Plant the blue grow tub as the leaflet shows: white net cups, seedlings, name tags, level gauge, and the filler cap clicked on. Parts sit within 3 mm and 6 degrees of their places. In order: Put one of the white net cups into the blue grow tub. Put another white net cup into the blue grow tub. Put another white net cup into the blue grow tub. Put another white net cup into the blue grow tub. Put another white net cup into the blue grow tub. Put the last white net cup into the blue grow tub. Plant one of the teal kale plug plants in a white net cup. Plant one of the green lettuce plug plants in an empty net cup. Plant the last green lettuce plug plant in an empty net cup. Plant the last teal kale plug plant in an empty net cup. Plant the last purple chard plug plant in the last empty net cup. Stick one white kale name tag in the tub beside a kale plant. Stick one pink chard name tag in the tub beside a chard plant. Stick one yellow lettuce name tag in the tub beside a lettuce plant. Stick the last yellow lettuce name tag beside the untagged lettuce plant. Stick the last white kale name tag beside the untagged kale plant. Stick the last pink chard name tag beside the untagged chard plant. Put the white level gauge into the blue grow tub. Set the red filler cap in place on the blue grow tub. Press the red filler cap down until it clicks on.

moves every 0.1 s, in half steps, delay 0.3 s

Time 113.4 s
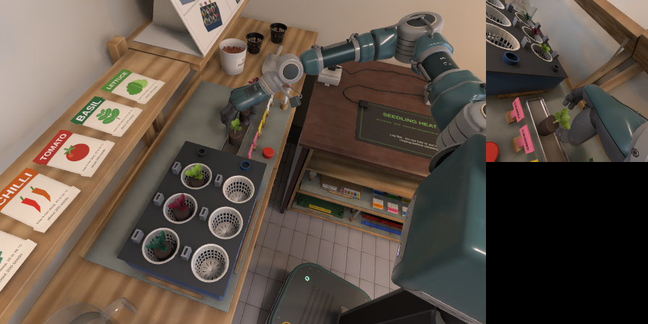C554 R502656401473596500410475464048t515516624i524578625m506578625r490541566l478539560e614590413

hold
R501500497
hold
hold
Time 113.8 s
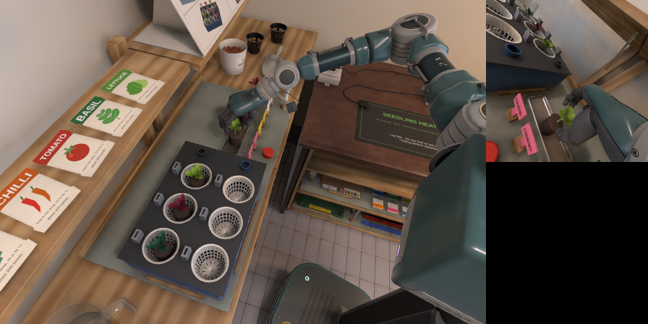C554 R501660401473596500410475464048t515516624i524578625m506578625r490541566l478539560e611591413

Rt500503500i500497500m500497500
Rt500509500i500491500m500491500
Rt500512500i500488500m500488500
Rt500503500i500498500m500499500l501500499
Rt500504499i499498499m500499499r500500497l501501498
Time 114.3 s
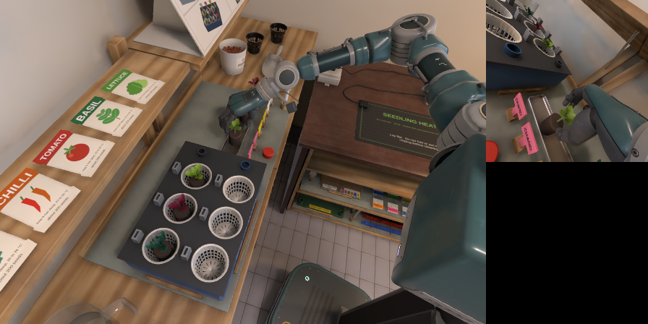C554 R501660401473596500410475464045t515517624i524576625m506576625r490541566l478539560e611591413

Rt500502500i500497500m500496500r500499500l501500500
Rm500495500r500500501l500500501
Rt500502500m500496500l500500501
Rt500503500r500501500
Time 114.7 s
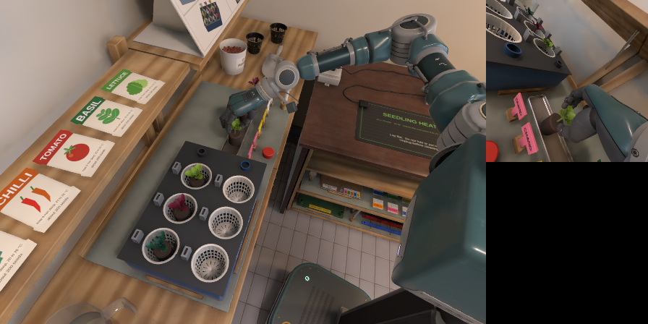C554 R501660401473596500410475464030t515525624i524569625m506570625r490541565l479539558e611591413

Rt500504499i499498499m500498499r500500497l500500498
R500494496t500499500i500499500m500499500r500499500l501500500
R502478495t500499500r500499501
R502458490t500501500i500499500r500500501l500500501
